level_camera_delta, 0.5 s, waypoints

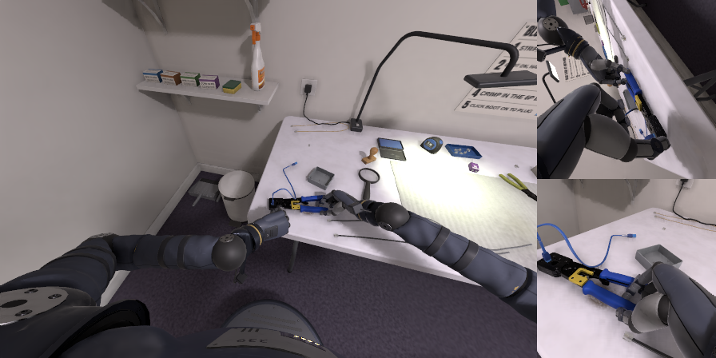R 193 555 339, -51 86 5, -8 -11 99, 2, tips 16 38 124, 16 64 125, 7 45 63, -10 42 56, -22 42 51. L 20 507 295, 0 50 87, -100 -3 2, 15, tips 53 -5 119, 19 -30 94, 6 -41 64, -9 -37 59, -21 -38 54. Base. Head 9 49. Camera 1314, 0 75 66, 100 0 0

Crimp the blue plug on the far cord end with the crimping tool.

R499479511460501496498t501516494i502483494m500500500r500500500l500500500 L500500500500500500501t504500499i500500495m500500501r500500500l500500500 B500500500 E500500
